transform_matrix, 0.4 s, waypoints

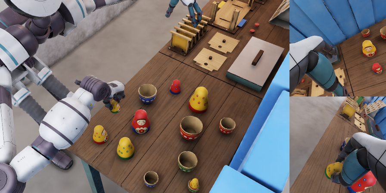R 493 -2 102, -1 1 -100, 18 98 0, 17, tips 21 30 153, 23 80 155, 9 55 83. L 614 426 341, 0 0 -100, -100 0 0, 119, tips 21 13 152, 30 -130 154, 6 -130 154. Camera 1009 -664 1135, -31 57 -77, 88 48 0
right matrix: -0.984 0.178 -0.009 0.493 0.178 0.984 0.007 -0.002 0.010 0.005 -1.000 0.102; gripper: 0.017; thumb: 0.021 0.030 0.153; index: 0.023 0.080 0.155; middle: 0.009 0.055 0.083
left matrix: 0.000 -1.000 0.000 0.614 -1.000 0.000 -0.001 0.426 0.001 0.000 -1.000 0.341; gripper: 0.119; thumb: 0.021 0.013 0.152; index: 0.030 -0.130 0.154; middle: 0.006 -0.130 0.154

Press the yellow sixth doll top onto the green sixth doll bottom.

right matrix: -0.920 0.393 -0.009 0.613 0.393 0.920 0.009 -0.065 0.012 0.005 -1.000 0.160; gripper: 0.002; thumb: 0.022 0.037 0.152; index: 0.024 0.074 0.154
left matrix: 0.000 -1.000 -0.001 0.614 -1.000 0.000 0.000 0.426 0.000 0.001 -1.000 0.341
